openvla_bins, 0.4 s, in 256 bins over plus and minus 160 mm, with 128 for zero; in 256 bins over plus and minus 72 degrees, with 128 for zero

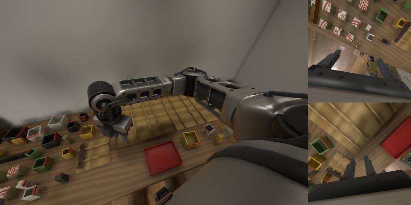R -130 131 424, 0 70 71, 95 22 -22, 27. L -401 249 221, 0 71 71, 86 -37 37, 110. Base. Head -31 45. Camera 487, 0 -71 -71

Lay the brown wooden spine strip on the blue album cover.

54 143 113 128 101 100 62 128 128 128 128 128 128 255 128 128 128 128 128
